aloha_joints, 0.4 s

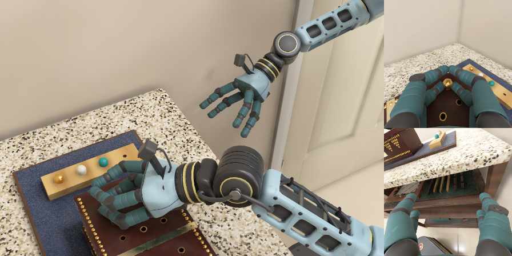R joints -37 41 -2 116 91 -22 43, 394 -211 770, 68 57 -46, 49 -82 -30, 112, tips 19 -66 131, 19 66 131, -19 66 131, -19 -66 131. L joints 12 9 -17 108 -1 -49 104, 622 136 934, 92 -16 -36, -18 -98 0, 0, tips 19 8 130, 19 -6 130, -19 -13 131, -19 13 130. Torso joints 677. Base. Camera 509 622 1545, -3 -72 -69, -100 4 1
[0.202, 0.158, -0.303, 1.891, -0.015, -0.849, 1.809, 0.00, 0.019, 0.008, 0.130, 0.019, -0.006, 0.130, -0.019, -0.013, 0.131, -0.019, 0.013, 0.130, -0.640, 0.721, -0.039, 2.024, 1.580, -0.378, 0.750, 1.00, 0.019, -0.066, 0.131, 0.019, 0.066, 0.131, -0.019, 0.066, 0.131, -0.019, -0.066, 0.131, 0.677, 0.000, 0.000, 0.000]

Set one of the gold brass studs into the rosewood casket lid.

[0.229, 0.155, -0.298, 1.925, -0.002, -0.909, 1.800, 0.00, 0.019, 0.006, 0.130, 0.019, -0.003, 0.129, -0.019, -0.009, 0.130, -0.019, 0.009, 0.129, -0.641, 0.721, -0.038, 2.025, 1.580, -0.378, 0.750, 1.00, 0.019, -0.066, 0.131, 0.019, 0.066, 0.131, -0.019, 0.066, 0.131, -0.019, -0.066, 0.131, 0.677, 0.000, 0.000, 0.000]
